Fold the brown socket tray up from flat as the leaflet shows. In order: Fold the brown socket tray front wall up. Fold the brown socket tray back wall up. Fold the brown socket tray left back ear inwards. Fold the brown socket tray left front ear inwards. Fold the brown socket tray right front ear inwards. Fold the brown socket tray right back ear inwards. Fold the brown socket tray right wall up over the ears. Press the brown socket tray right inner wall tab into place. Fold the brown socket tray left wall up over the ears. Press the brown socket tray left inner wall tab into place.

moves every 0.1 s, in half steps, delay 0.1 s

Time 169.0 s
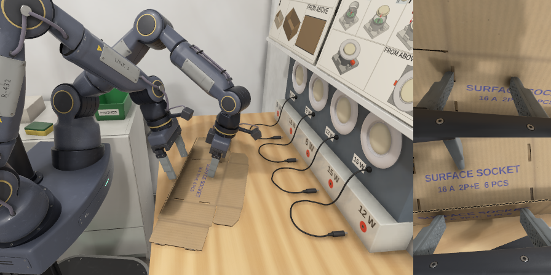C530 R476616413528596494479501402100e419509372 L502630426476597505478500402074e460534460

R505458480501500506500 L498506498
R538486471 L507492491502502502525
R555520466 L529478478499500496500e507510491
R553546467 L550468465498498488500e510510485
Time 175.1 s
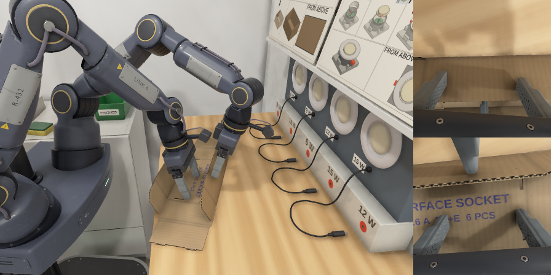C530 R487630404526596495480500402090e431516373 L510619414475597504464495407078e463538453

L583510552485536490460
L574518573485536490460
L549528592485536490460e509522566
L522536598485536490465
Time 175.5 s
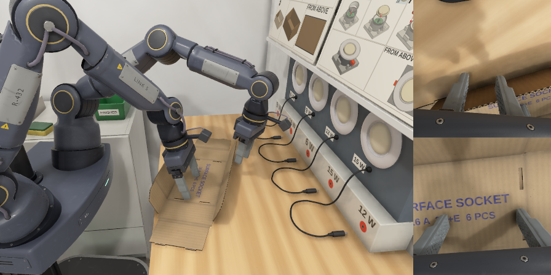C530 R487630404526596495480500402090e431516373 L525622428482598499440488421021e467545461

L481534592485536490500
L443524571486536488500
L424512540486536488500
L422502511485536490500
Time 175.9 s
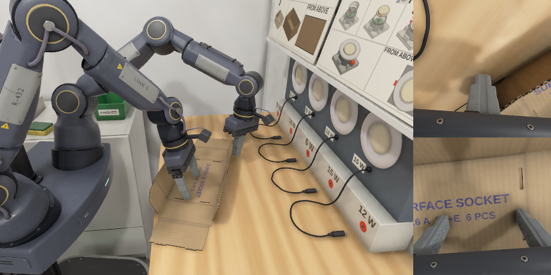C530 R487630404526596495480500402090e431516373 L515628443490599492419487443000e459538479

L430498480485536492500
L441498457485536492500
L462500440487536492500
L485500433487536490500
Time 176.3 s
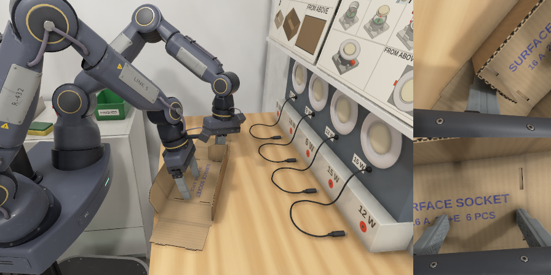C530 R487630404526596495480500402090e431516373 L505628434493598484406488468000e453532484

L509500437485536490500
L519498454485536492500
L497498504485536492500
L468500554485536490500
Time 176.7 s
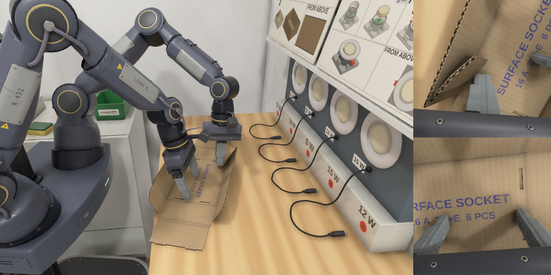C530 R487630404526596495480500402090e431516373 L505628430494597475400492495000e455536485

L459500591483534490500e445500589
L463500602485534492540e441506589
L463500604489528492540
L452500596493520495540
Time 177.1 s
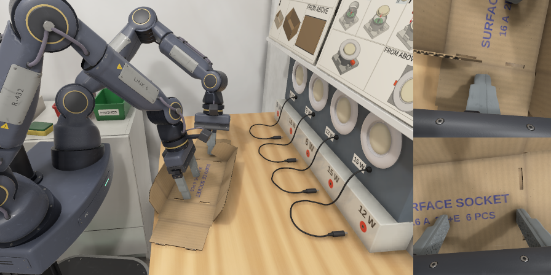C530 R487630404526596495480500402090e431516373 L497628451494594467402500517013e443535502

L428500581496512497540
L409500556498504500540
L396498534500500500534
L393498517
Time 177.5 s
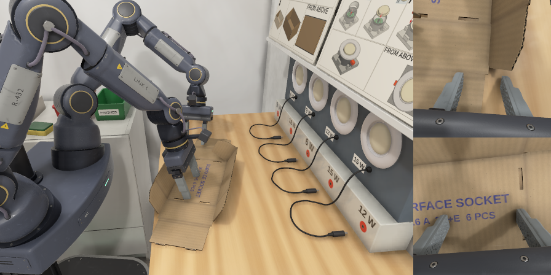C530 R487630404526596495480500402090e431516373 L477628462494594466402501520068e426528508

L398500491
L419500472
L480500457
L544500450
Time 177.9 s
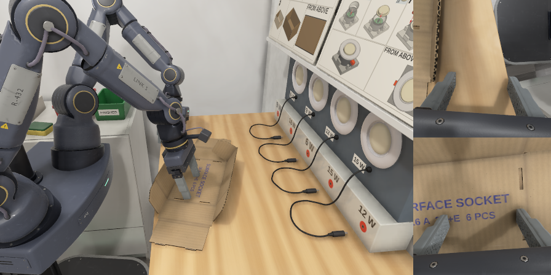C530 R487630404526596495480500402090e431516373 L467628456494594467402501520068e417522505

L573500456
L568498461
L549500453
L529500439
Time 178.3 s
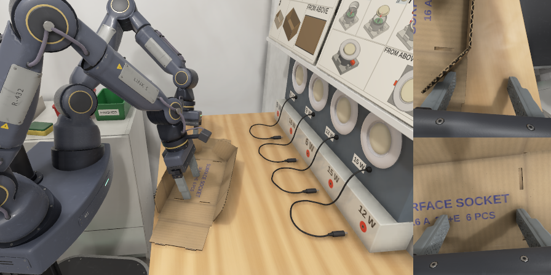C530 R487630404526596495480500402090e431516373 L479628447493594466402500521068e431527504

L503500434
L481498437
L461498448
L461498460
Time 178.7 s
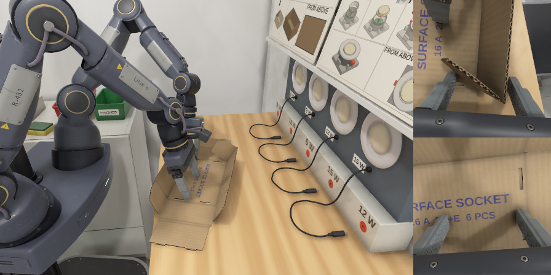C530 R487630404526596495480500402090e431516373 L476628436493594467402500520069e435527499

L510498461
L561496458
L571500468e556536488
L553508479498500500460
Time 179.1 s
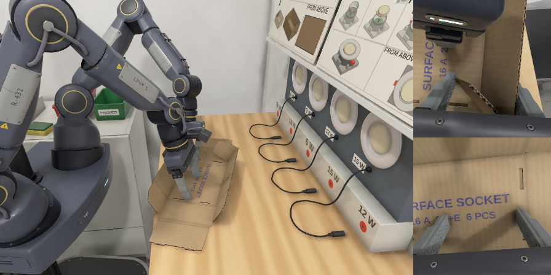C530 R487630404526596495479500402090e431516373 L483627428493594467402500521069e442530496

L516508484488500502460
L486502484479500503460
L473500492484500502460
L474498498494500501460
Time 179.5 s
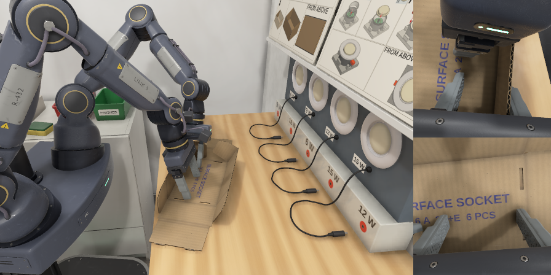C530 R487630404526596494479500402090e431516373 L481629426491590457402500521025e443534500

L478498499498500500467
L482498499
L492498497
hold
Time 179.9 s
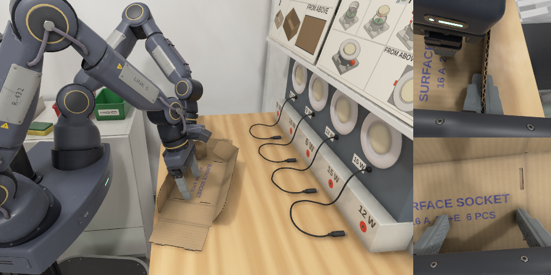C530 R488630404526596494479500402090e431516374 L479629427491590457402500521002e441532501

hold
R496500487502484500460 L495500495
R494482469502468500460 L497504495
R487478437502460498460 L496506497
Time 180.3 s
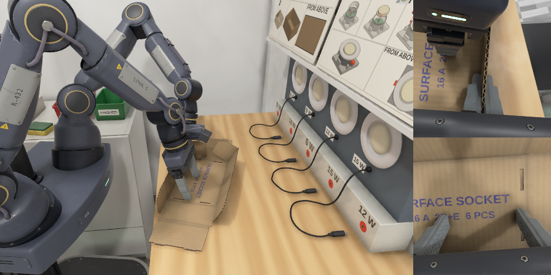C530 R487628401526596498489500401086e430514368 L478629427491590457402500521002e441532501

R477486418503460496460 L496510497
R468498402502460498460
R460502401500460498460
R442504409500460498460
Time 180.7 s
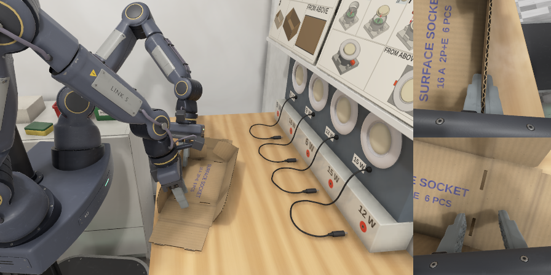C530 R480627380527596508523501403021e425510348 L478629427491590457402500521002e441532501

R424504422502460498472
R411502457502460498500
R412502495500460498500
R436500537500460498500
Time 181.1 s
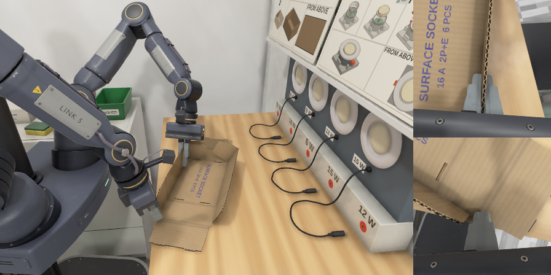C530 R462628373525595517550502413000e414508335 L478629427491590457402501521002e441532501

R471500561500462498500
R519500549500462498500
R555500524502460498500
R574500505502460498500
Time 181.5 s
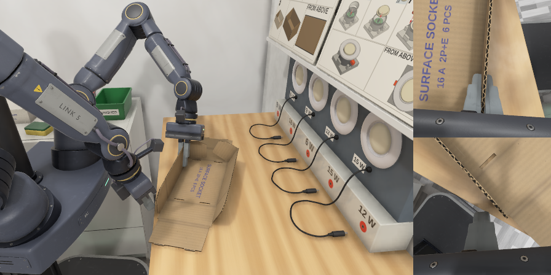C530 R468628382521595524572502431000e420511333 L478629427491590457402500521002e441532501

R572500502502460498500
R568500522502460498500
R557498540502460498500
R534498557501460496500
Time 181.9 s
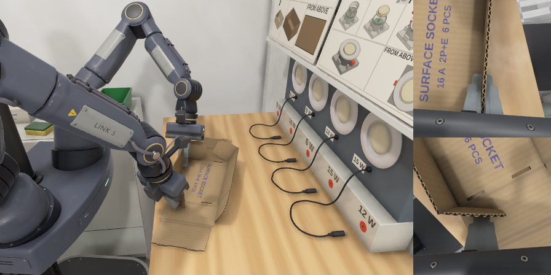C530 R481628387513594530589502455000e432520326 L479629427492590457402501520002e441532501

R511498564501462496500
R489498561503464496500
R479500546503468496500
R494500497500480498500
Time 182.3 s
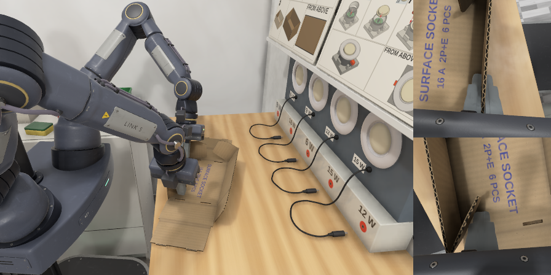C530 R479628398508594534598500479000e438524329 L479629427492590457402501521002e441532501

R518500446e494518455
R531500410
R531500399
R535500400
